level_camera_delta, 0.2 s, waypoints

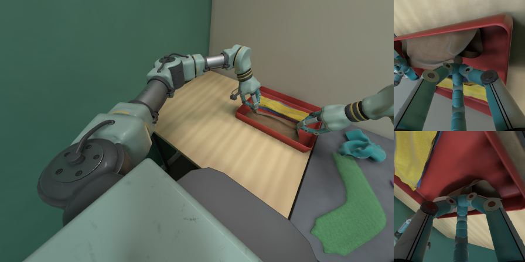R 433 411 366, -31 85 42, -45 26 -85, 0, tips 0 -6 147, 7 0 142, -3 8 147. L 277 415 493, 48 85 -23, -76 53 37, 0, tips 0 7 148, 7 -2 148, -3 -5 145. Base. Camera 484, 0 77 64, 100 0 0

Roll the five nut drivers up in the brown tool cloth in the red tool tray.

R502505502498507500501t500514492i491498495m516484487 L502504502499493502528t500476484i470515476m523516481 B500500500
